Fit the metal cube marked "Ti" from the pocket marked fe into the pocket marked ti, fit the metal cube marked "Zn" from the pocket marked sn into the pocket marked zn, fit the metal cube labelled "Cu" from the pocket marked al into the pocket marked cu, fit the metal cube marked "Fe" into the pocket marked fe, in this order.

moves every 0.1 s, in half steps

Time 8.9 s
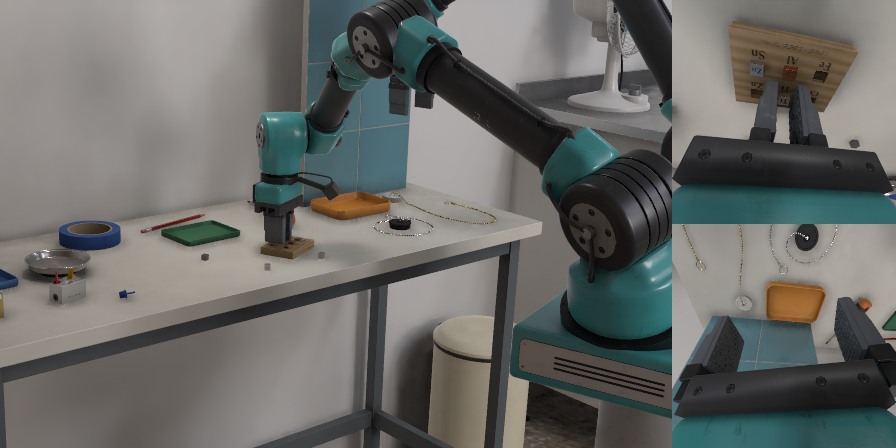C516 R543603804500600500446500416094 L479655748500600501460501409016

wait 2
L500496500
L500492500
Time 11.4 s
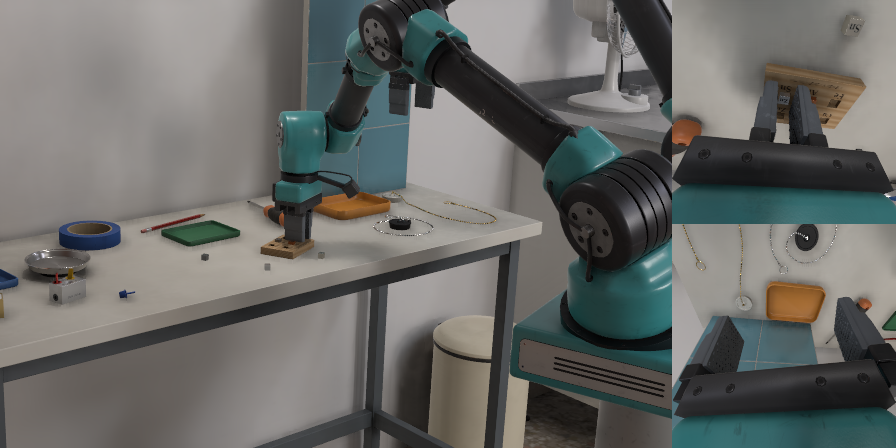C516 R543603804500600500446500416094 L488655751500600500460500408016

hold
hold
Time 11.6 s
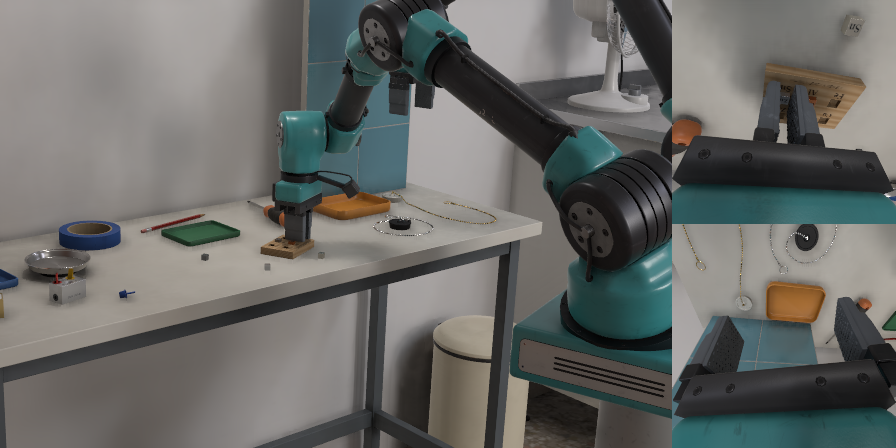C516 R543603804500600500446500416094 L488655751500600500460500408010

hold
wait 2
L502498501
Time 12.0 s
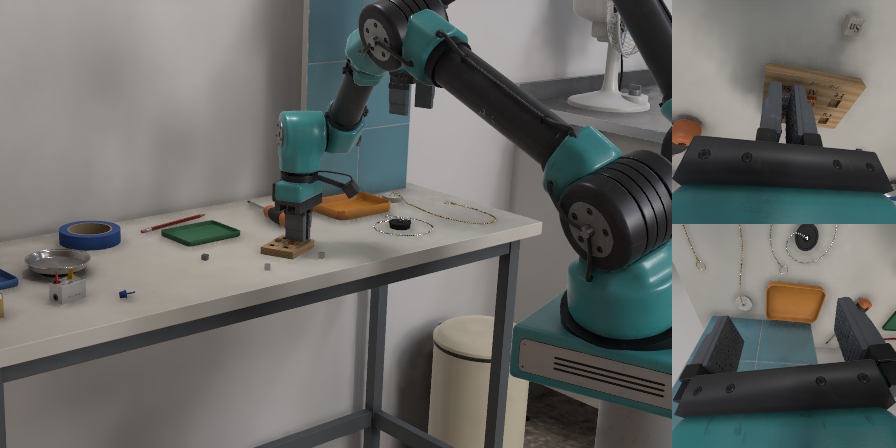C516 R543603804500600500446500416094 L488655751500600500460500408009

L500492500
L500486500
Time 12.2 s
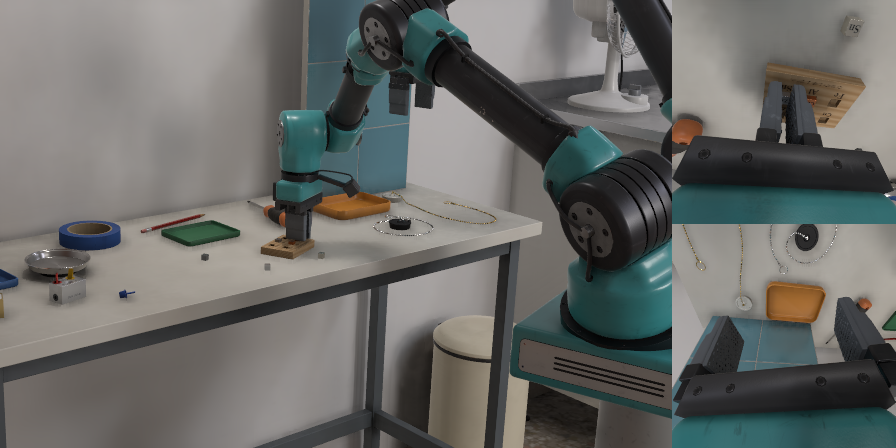C516 R543603804500600500446500416094 L488654751500600500460500408009

L497484501
L486484506
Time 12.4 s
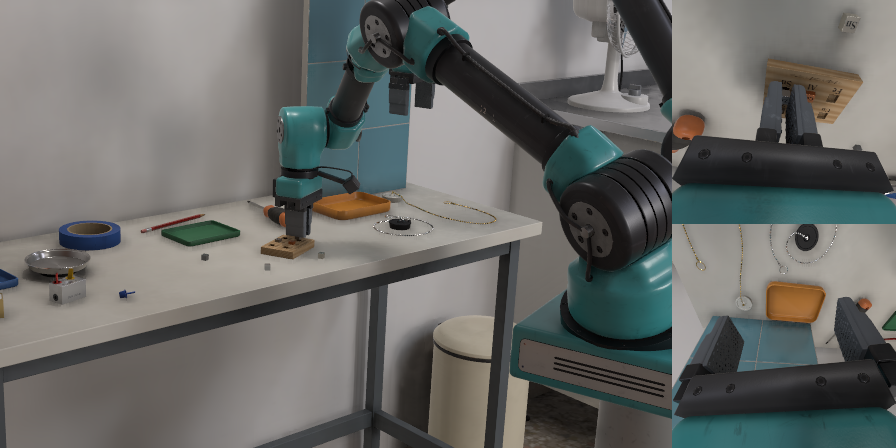C516 R543603804500600500446500416094 L488653751500600500460500408009

L474486510
L470494514
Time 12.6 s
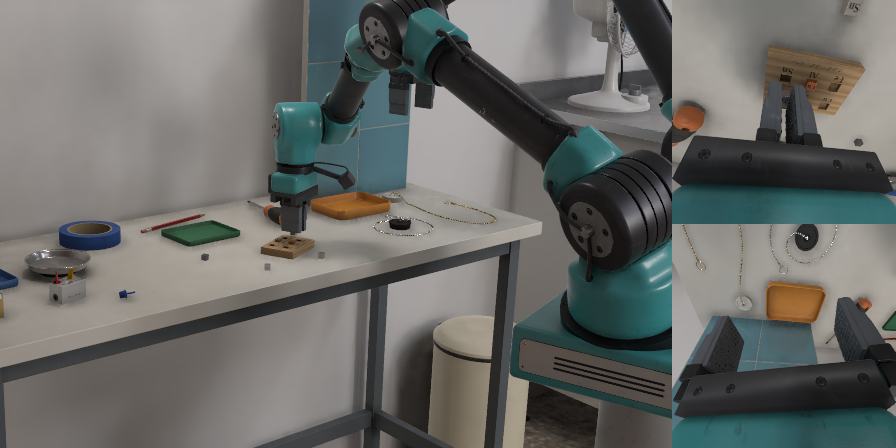C516 R543603804500600500446500416094 L485651752500600500460500408009

L475504511
L486510506
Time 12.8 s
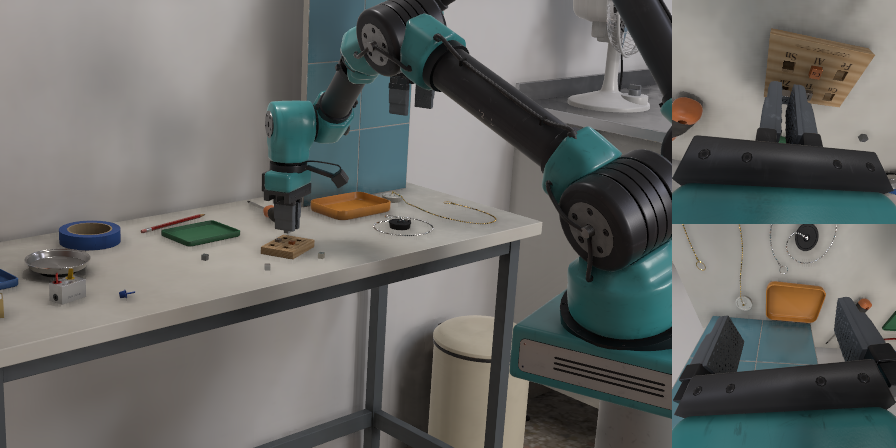C516 R543603804500600500446500416094 L482651753500600500460500408009

L495510503
hold
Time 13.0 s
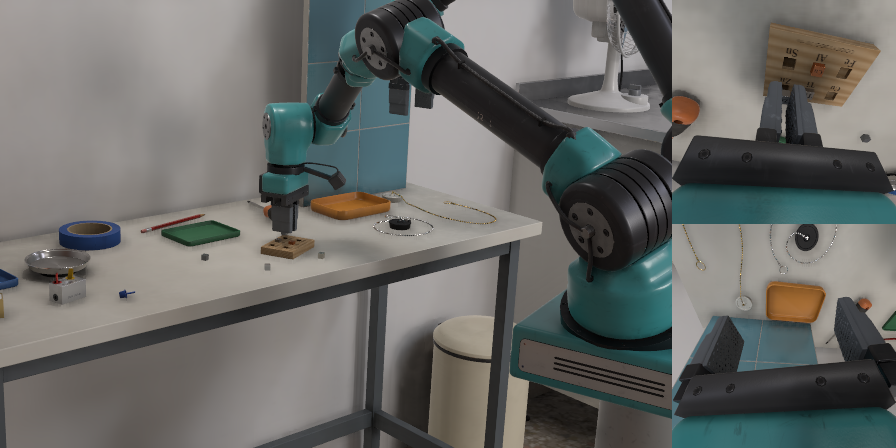C516 R543603804500600500446500416094 L481652754500600500460500408009

hold
hold
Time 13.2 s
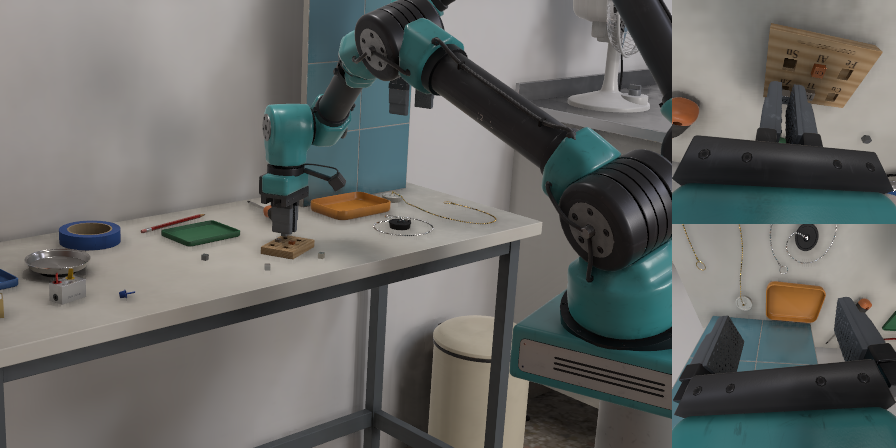C516 R543603804500600500446500416094 L481653754500600500460500408009

L500500500500498500500
hold
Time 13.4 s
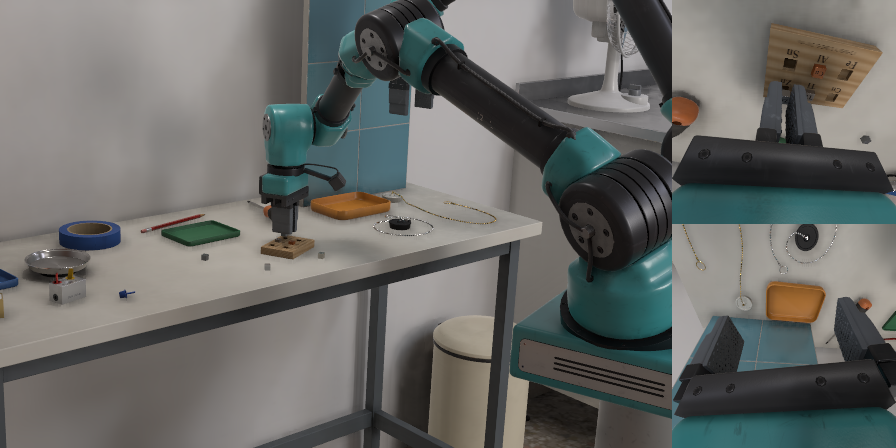C516 R543603804500600500446500416094 L481653754500600500461500408009

hold
L500504500
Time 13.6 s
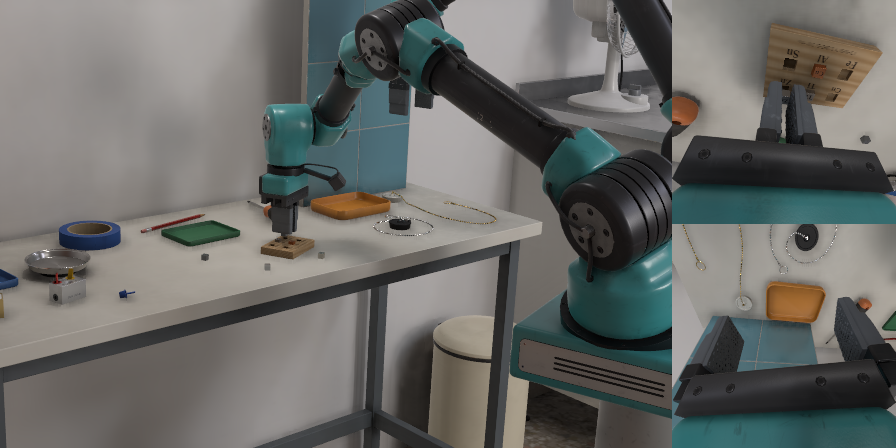C516 R543603804500600500446500416094 L481653754500600500461500408009

L500508500
L500510500
